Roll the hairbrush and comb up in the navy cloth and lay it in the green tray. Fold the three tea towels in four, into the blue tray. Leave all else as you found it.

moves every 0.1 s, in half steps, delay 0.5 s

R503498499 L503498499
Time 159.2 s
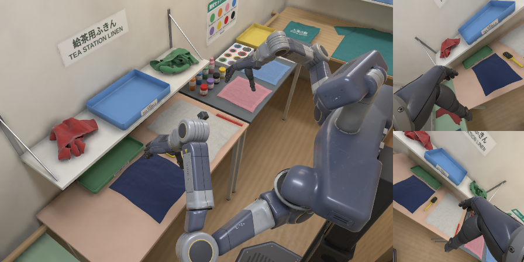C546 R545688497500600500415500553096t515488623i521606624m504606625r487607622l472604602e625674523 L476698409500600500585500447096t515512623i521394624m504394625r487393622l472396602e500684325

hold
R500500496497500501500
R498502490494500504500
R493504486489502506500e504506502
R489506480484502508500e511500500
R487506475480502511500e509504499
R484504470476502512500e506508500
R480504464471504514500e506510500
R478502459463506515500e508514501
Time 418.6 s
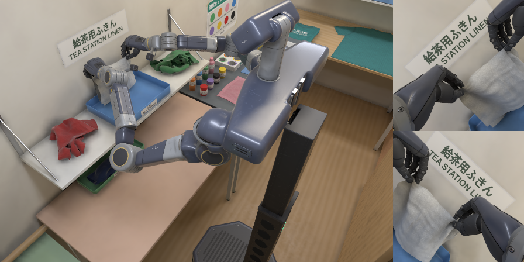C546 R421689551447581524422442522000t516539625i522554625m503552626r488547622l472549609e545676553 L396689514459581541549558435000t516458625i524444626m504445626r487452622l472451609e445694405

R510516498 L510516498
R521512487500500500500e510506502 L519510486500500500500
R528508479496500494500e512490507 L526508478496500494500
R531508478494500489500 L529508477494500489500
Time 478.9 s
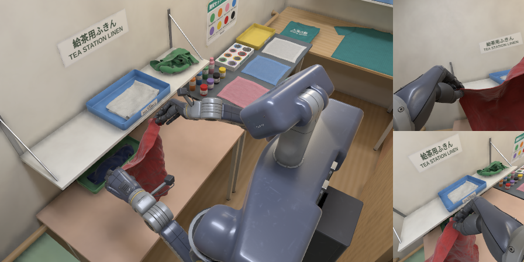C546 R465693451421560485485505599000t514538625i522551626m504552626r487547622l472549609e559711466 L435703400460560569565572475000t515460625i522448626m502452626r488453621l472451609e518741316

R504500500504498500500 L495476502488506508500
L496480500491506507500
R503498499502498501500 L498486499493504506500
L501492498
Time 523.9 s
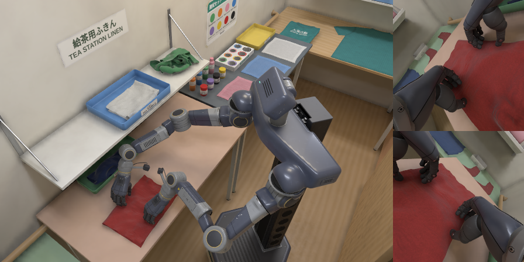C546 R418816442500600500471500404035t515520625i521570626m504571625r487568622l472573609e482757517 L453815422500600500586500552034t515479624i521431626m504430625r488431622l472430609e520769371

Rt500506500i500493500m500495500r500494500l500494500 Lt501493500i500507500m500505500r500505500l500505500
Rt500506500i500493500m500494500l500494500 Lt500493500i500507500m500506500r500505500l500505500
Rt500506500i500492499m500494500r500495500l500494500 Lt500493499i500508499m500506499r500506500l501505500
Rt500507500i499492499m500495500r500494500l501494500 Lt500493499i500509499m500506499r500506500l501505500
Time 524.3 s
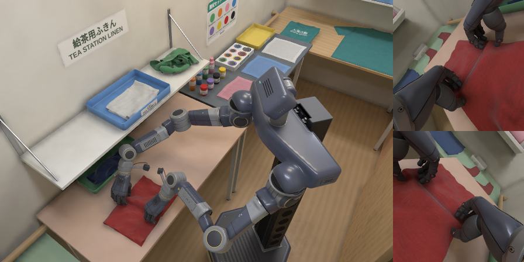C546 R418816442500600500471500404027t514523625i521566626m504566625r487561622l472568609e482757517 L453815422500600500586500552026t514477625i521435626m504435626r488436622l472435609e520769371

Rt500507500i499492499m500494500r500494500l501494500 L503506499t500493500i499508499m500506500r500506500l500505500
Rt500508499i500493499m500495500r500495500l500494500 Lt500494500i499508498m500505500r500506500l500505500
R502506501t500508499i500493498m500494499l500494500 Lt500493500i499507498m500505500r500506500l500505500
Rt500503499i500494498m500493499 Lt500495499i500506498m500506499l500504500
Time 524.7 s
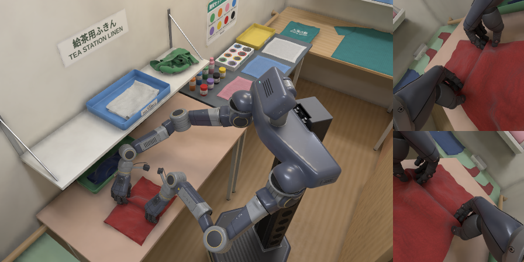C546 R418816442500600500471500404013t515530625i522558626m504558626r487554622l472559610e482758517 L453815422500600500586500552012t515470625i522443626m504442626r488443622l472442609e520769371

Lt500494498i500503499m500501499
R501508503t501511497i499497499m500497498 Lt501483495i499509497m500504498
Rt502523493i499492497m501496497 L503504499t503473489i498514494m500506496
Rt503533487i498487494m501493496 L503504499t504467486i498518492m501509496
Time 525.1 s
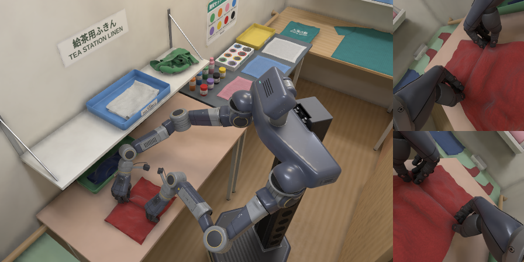C546 R418815442500600500471500404004t515534625i521552626m504554626r487548622l472552610e482757517 L453815422500600500586500552003t515466625i521448626m504448626r488450622l472448609e520769371

R501506503t504533485i498485493m501491495
L503506499
Rt504531486 Lm500509495
Ri499484493
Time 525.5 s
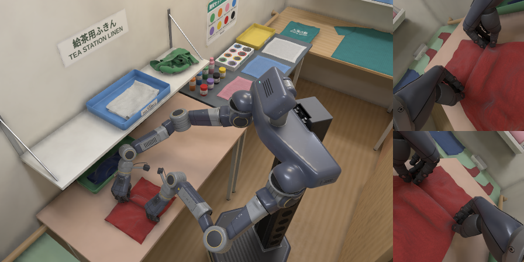C546 R418815442500600500471500404003t515533625i521551625m503552626r487547622l472549610e482757517 L453815422500600500586500552000t515464625i521449626m504449626r488453622l472451609e520769371

hold
hold
hold
R504496500501500503500 L509496495500500504500t504470486
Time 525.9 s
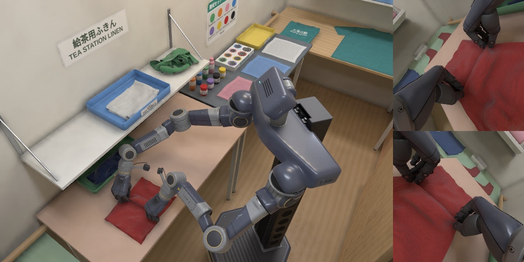C546 R418815442500600500471500404000t514537625i519551626m504553626r487547622l472549610e482757517 L452815422499600500586500552000t514462625i520448626m504449626r488453622l472451609e520769371

R510484496501500507500 L514486493501498509500
R518470492502498512500 L520470489504498512500
R528456490501498513500 L527458487502498516500
R533452488501500513500 L533456488500500515500
R535456488500500511500 L536460487500502511500
R536460491498500510500e504480528 L536462487499502508500e513490475
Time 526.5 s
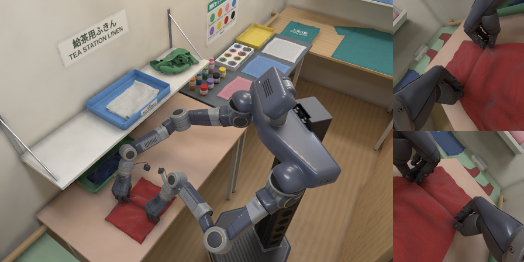C546 R419814441498600500471500404000t513538625i518551626m504553626r487547622l472549610e482757519 L453814422496600501585503552000t514461625i520448626m504449626r488453622l472451609e521770369

R537462494496500509500e504478528 L535462488497502507500
R538462496495502507500 L533460488497504507500
R538458498493504506500 L531458487494504508500
R535456499492508503500 L528456485492506508500
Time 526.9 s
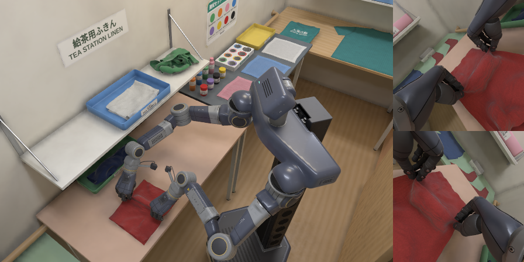C546 R425805439489599501472497404000t513538625i518551626m504553626r487547622l472549610e483754525 L459805419485599502585512552000t514461624i520448626m504449626r488453622l472451609e526770363

R532456500488510502500 L525456487493508506500
R532456502487510501500 L522458488491508505500e502478479
R533458505487510501500 L522460488491508507500e502474479
R534462506486514503500 L522464489492512508500
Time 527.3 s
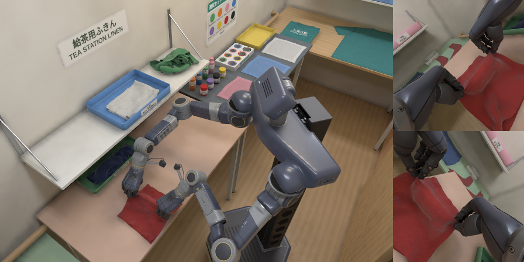C546 R433795437482598496470491405000t513538625i518551626m504553626r487547622l472549610e485750532 L466795416478598499585520549000t514461624i520448626m504449626r488453622l472451609e528768358

R536468506486516503500e518498531 L520468489492514508500
R538474507487518501500 L518472488492516508500
R536476508485518500500 L515474489494516508500
R536476508484518502500 L515476489494516508500
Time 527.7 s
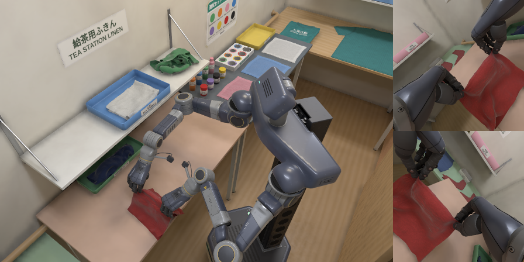C546 R439787438481598489464483408000t513538625i518551626m504553626r487547622l472549610e488748539 L470787413474596495587526543000t514461624i520448626m504449626r488453622l472451609e529763354

R537478509486520503500 L513478488494516508500
R537482509486520503500 L513480490494516508500
R537484511484518502500 L511484489494516508500
R532488511487516501500 L508488490495514507500
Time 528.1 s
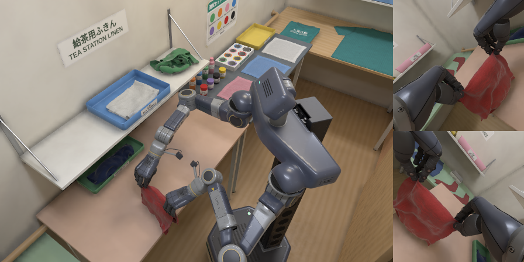C546 R447780439477596481452472417000t513538625i518551626m504553626r487547622l472549610e492750545 L474780410467594494589533531000t514461624i520448626m504449626r488453622l472451609e533760348

R528492510488514502500e519530506 L507492494496512505500
R523496507491512501500 L504494495498510506500e524490484
R515498506496508500500 L504496495498506504500
R507498503 L503498497499502502500
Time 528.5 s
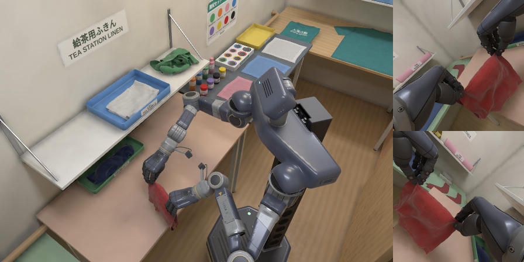C546 R455776441471592473440461430000t513538625i518552626m504553626r487547622l472549610e497758549 L476776408460591494590541517000t514461624i520448626m504449626r488453622l472451609e540758342

R504500502
R502500501500500500500
L502500501
hold
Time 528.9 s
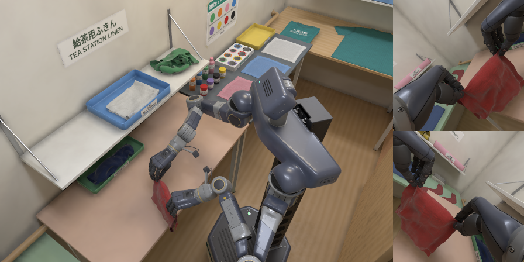C546 R459775442468590470436457437000t513538624i518552626m504553626r487547622l472549610e501763549 L476775407457590495589544511000t514461624i520448626m504449626r488453622l472451609e545757338

hold
hold
R502498501
hold
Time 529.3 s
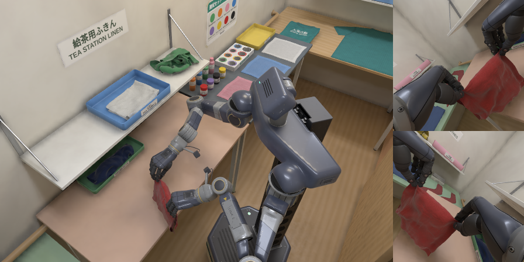C546 R459775443468590470436457437000t513538624i518552626m504553626r487547622l472549610e501764550 L476775407456590495589544511000t514461624i520448626m504449626r488453622l472451609e545757338

hold
hold
B500501497
B501503490
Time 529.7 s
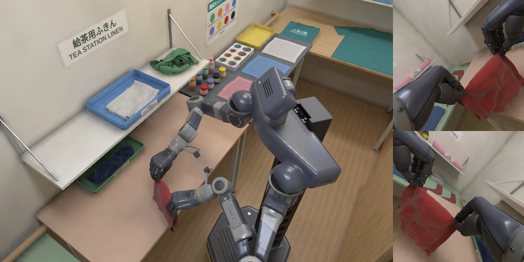C546 R459775443468590470436457437000t513538624i518552626m504553626r487547622l472549610e501763550 L476775407456590495589544511000t514461624i520448626m504449626r488453622l472451609e545757338

B502505480
B503508470
B505511460
B506513450
B507515442
B507517436
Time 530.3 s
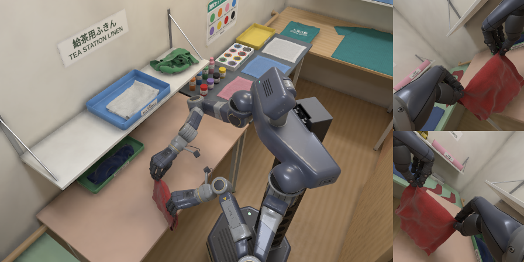C546 R459775444468590471434457438000t513538624i518552626m504553626r487547622l472549610e504763551 L475775408456590496589544509000t514461624i520448626m504449626r488453622l472451609e541757338

B508518431
B509519426
B509520423
B509520422
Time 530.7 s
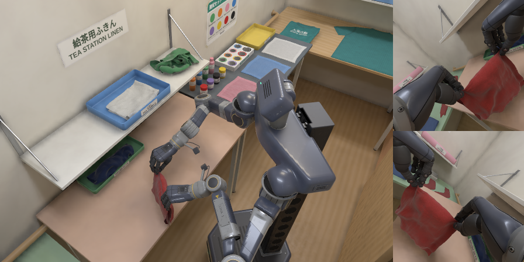C546 R457775456464590475427457448000t513538624i518552626m504553626r487547622l472549610e518763556 L469775418456590501590544497000t514461624i520448626m504449626r488453622l472451609e523757340

B509520423
B509519424
B509518427
B508518432
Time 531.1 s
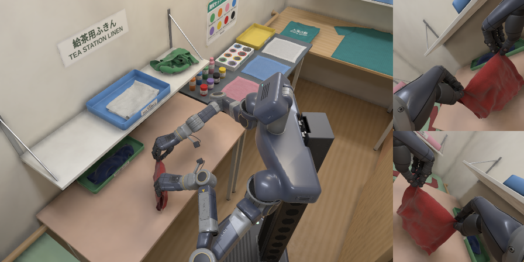C546 R459775477459590485416457467000t513538624i518552626m504553626r487547622l472549610e540763559 L461775438458590512586544475000t514461624i520448626m504449626r488453622l472451609e497757348

B507517438
B506514445
B506512453
B504510462
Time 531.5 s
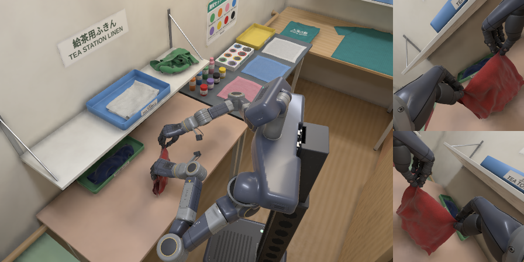C546 R464775495457590494411457485000t513538624i518552626m504553626r487547622l472549610e563763558 L458775455461590521579544458000t514461624i520448626m504449626r488453622l472451609e472757362

B503507471
B502505482
B501502492
hold
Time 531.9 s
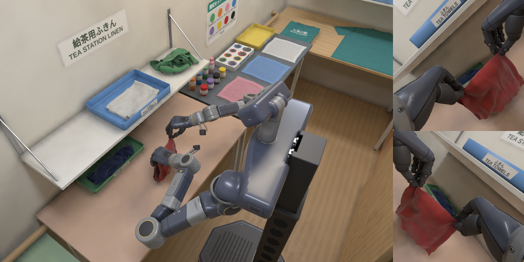C546 R472775509457590502410457502000t513538624i518552626m504553626r487547622l472549610e579763553 L458775471466590527570544444000t514461624i520448626m504449626r488453622l472451609e456757376

hold
hold
hold
hold
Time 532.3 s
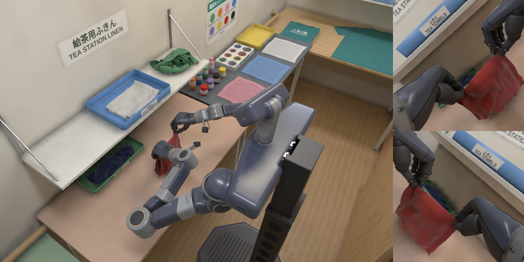C546 R475775514457590505410457509000t513538624i518552626m504552626r487547622l472549610e585763551 L459775478468590530565544438000t514460624i520448626m504449626r488453622l472451609e451757382

hold
hold
R503494499 L503494499
R503486499e500488500 L503486499e500488500
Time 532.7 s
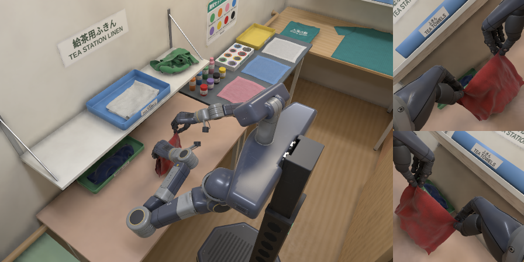C546 R476775515457590505410457509000t513538624i518552626m504552626r487547622l472549610e585763551 L459775478468590530565544438000t514460624i520448626m504449626r488453622l472451609e451757382

R501478498e500478500 L501478498e501478498
R501470498e500470500 L501470498e501470498
R503462497e500464500 L502462496e500464500
R503454499e497458501 L503454499e499458502
R503448499e497452503 L503448499e498454504
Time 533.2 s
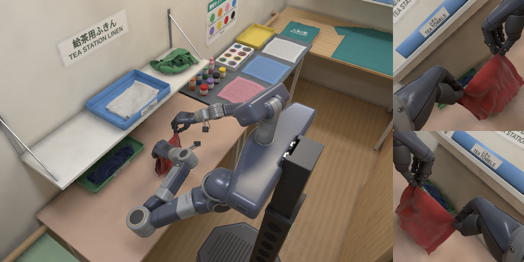C546 R476774515457590505410457509000t513538624i518552626m504552626r487547622l472549610e585762551 L459773478468590530565544438000t514460624i520448626m504449626r488453622l472451609e451756382

R501450498e497452503 L501450498e499456502
R501454498e497456501 L501454498e500458500
R503458499e500460500 L501458498e500458500
R503462499e500462500 L503462499e501460498
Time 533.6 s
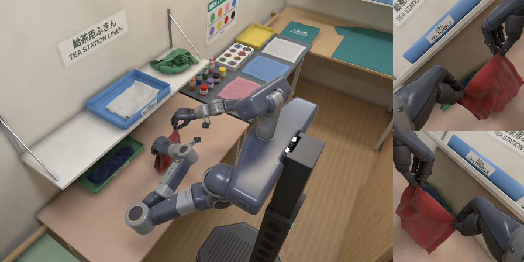C546 R476765514457590505410457509000t513538624i518552626m504552626r487547622l472549610e585754551 L459765478468590530565544438000t514460624i520448626m504449626r488453622l472451609e451748382

R503460499e500462500 L503462497e501460498
R501460498e500462500 L502460496e501462498
R501458498e498460499 L501458498e500460500
R501456498e498458499 L501456498e500458500
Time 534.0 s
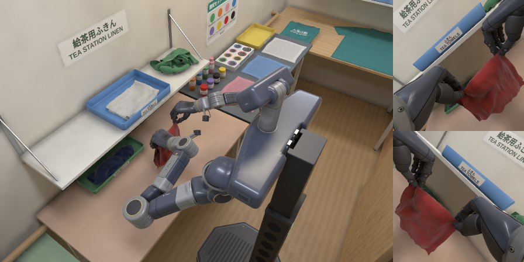C546 R476755514457590505410457509000t513538624i518552626m504552626r487547622l472549610e584744551 L459755478468590530565544438000t514460624i520448626m504449626r488453622l472451609e450738382

R503454499e500456500 L503456499e500456500
R503454499e500456500 L503454499e500456500
R503454499e500456500 L503454499e500456500
R503456499e500456500 L501456498e501456498
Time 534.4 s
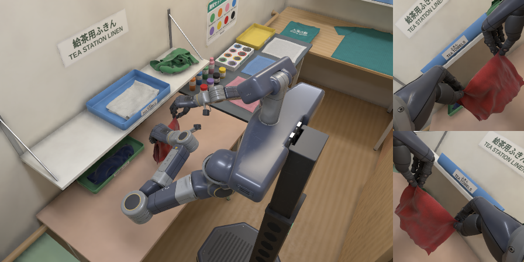C546 R476745514457590505410457509000t513538624i518552626m504553626r487547622l472549610e584735551 L459745478468590530565544438000t514461624i520448626m504449626r488453622l472451609e450729382

R503456499e500456500 L501456498e501456498
R501456498e500456500 L502456496e501456498
R501454498e497456501 L503456497e500456500
R503456499e497458501 L503458499e500458500
